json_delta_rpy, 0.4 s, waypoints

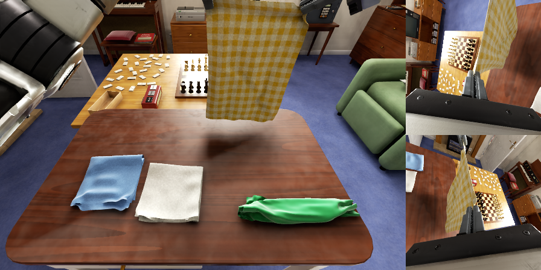R 640 -244 1177, 43 70 -57, 79 1 61, 2. L 636 -13 1187, 59 -21 -78, -80 0 -61, 2. Base. Head 0 46. Camera 121 0 1277, 70 0 -72, 0 -100 0

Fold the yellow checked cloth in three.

{"right": {"position": {"x": 21.4, "y": -1.3, "z": 12.0}, "rotation": {"roll": 0.3, "pitch": -1.9, "yaw": -0.2}, "grip": 0.03}, "left": {"position": {"x": 21.6, "y": 4.0, "z": 14.5}, "rotation": {"roll": 0.4, "pitch": -2.2, "yaw": 0.1}, "grip": 0.04}, "base": {"forward": -0.1, "left": 0.0, "turn_left": 0.0}}
